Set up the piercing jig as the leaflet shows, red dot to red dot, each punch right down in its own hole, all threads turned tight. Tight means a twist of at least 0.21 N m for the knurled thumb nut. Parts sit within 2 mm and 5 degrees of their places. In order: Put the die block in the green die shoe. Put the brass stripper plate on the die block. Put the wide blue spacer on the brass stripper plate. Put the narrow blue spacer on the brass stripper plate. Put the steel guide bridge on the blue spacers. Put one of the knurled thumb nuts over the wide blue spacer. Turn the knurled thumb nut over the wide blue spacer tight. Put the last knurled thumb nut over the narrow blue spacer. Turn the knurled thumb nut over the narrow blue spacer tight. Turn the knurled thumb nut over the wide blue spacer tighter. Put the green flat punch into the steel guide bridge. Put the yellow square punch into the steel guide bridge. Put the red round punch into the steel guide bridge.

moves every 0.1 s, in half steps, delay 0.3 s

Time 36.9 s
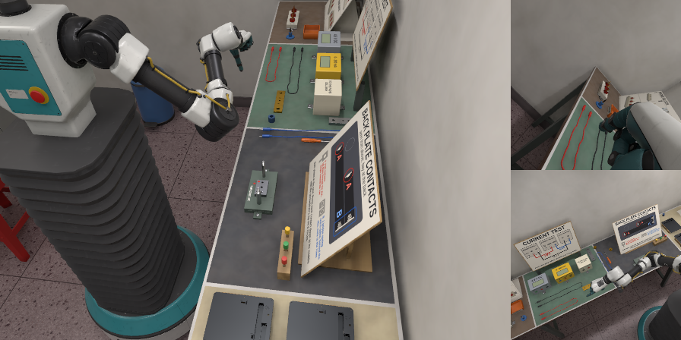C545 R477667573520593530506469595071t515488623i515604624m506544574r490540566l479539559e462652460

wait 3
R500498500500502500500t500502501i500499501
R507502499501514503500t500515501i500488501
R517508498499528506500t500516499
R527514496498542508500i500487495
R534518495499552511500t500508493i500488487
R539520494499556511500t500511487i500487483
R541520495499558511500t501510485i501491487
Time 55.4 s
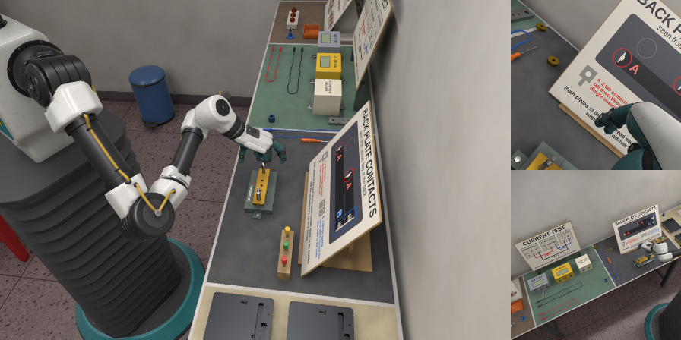C545 R492683450504600506600496497096t515488623i524605624m506606625r490540566l479539560e428654379

R507490598497436476500t500511500i500488500m500488500
R507490600497434476500t500511500i500488500m500488500
R507492600497434476500t500503500i500495500m500490500
R507494602495432476500t500502500i500497500m500495500
R509496602493434478500t500502500m500496500
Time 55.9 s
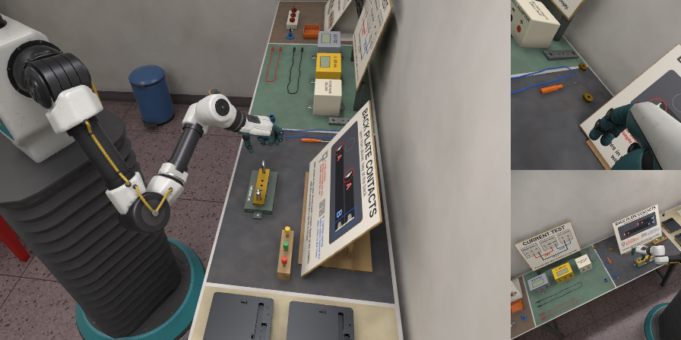C545 R494681470517598508590481540055t515513625i524580625m506584625r490540566l479539560e421667396

R509498602491434480500
R509502604487434482500t501504499i500497499m500497499l500500499
R509506606483434483500t500500499i500499500m501500500
R509508606479436483500t500501500
R510510608477436481500t500499500
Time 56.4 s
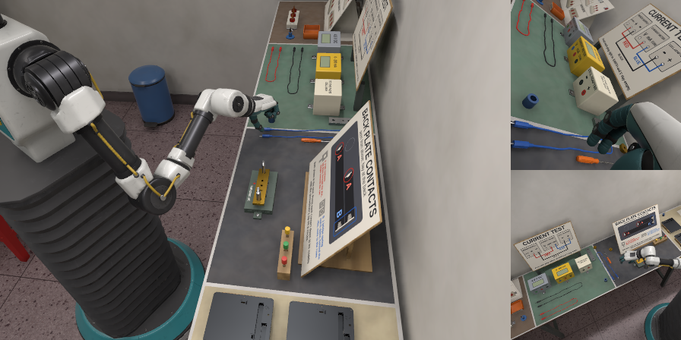C545 R497681497528595515546473584043t515517625i524576625m506575625r490540566l479539560e424670417

R509514604477438483500
R507518598477440485500
R505524582482450487500
R502534558488464488500
R499546532492480492500
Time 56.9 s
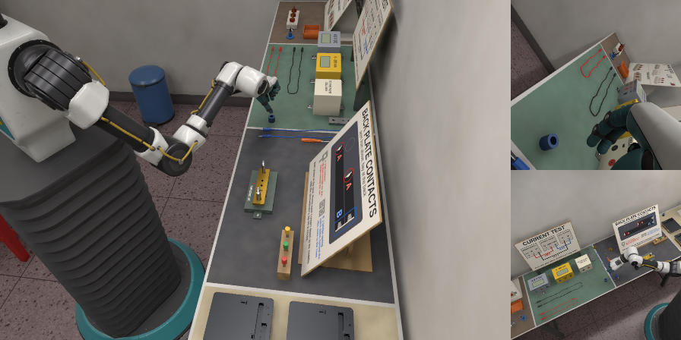C545 R501685527534593514483491598042t515518624i524575625m507575625r490540566l479539559e432661449

R499554518496488496500
R498554508498494498500
R498552502
R498538500
hold
